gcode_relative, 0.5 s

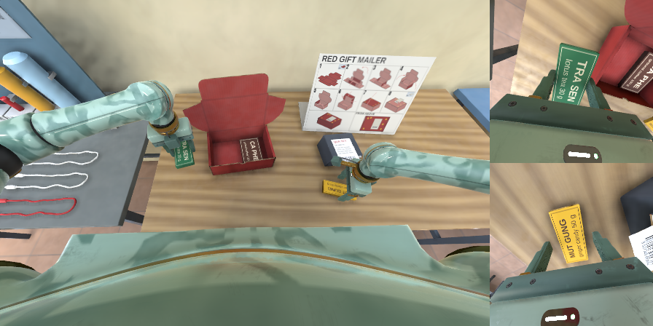R 311 -365 36, 0 -1 -100, 96 -27 0, 78. L 419 199 145, 0 0 -100, 26 -97 0, 57. Base. Camera 118 -2 609, 47 -1 -88, -3 -100 0

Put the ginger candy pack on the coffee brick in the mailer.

T1 G91 G1 X0.1 Y0.0 Z-18.3 A0.0 B-0.3 C-0.4 S77.6
T2 G91 G1 X0.0 Y0.0 Z0.0 A0.0 B0.0 C0.0 S50.8
